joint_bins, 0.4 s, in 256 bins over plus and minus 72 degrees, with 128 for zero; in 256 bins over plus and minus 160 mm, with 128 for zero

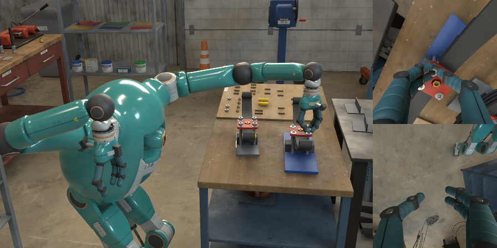R joints 115 136 -63 122 121 -108 -71, 267 -460 233, 0 0 -100, 0 100 0, 40, tips 0 -29 145, 12 28 146, -12 28 146. L joints 114 58 -68 49 -90 100 -116, 662 325 129, 1 1 -100, -69 -73 -1, 5, tips 0 11 145, 12 -10 146, -12 -12 146. Torso joints 382. Base. Camera 917 -1311 886, -40 82 -41, 91 42 -4

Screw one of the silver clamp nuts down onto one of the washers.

128 128 128 128 128 128 128 82 128 128 128 128 128 128 128 128 128 128 128 128 128 128 128 47 0 128 128 128 128 128 128 128 128 128 128 128 128 128
